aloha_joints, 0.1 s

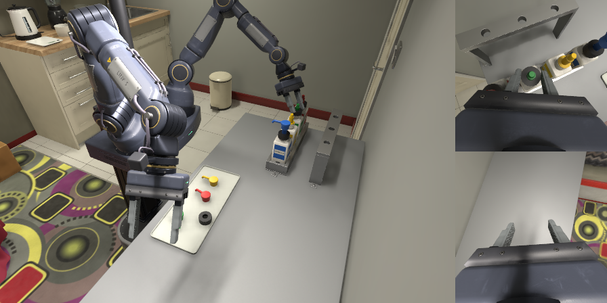R joints -9 22 -37 85 -44 49 69, 495 -538 265, 19 -59 -79, -95 -32 0, 72. L joints 28 27 23 98 -12 25 -35, 583 248 174, 54 -29 -79, -48 -88 0, 41. Torso joints 526. Base. Camera 766 -763 722, -35 71 -62, 90 44 0
[0.481, 0.478, 0.406, 1.704, -0.202, 0.433, -0.610, 0.37, -0.156, 0.376, -0.642, 1.479, -0.770, 0.847, 1.205, 0.65, 0.526, 0.000, 0.000, 0.000]

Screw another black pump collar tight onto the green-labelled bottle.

[0.606, 0.539, 0.545, 1.630, -0.165, 0.559, -0.837, 0.28, -0.157, 0.376, -0.642, 1.478, -0.771, 0.848, 1.205, 0.65, 0.526, 0.000, 0.000, 0.000]
